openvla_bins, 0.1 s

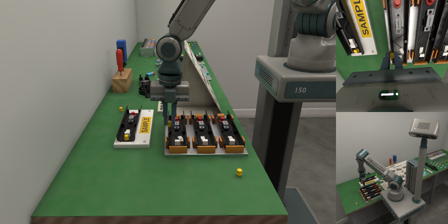R 4 27 842, -1 91 41, 100 1 0, 12. Base. Camera 446, -1 -91 -40

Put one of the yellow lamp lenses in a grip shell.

133 135 119 127 128 127 0 128 128 128
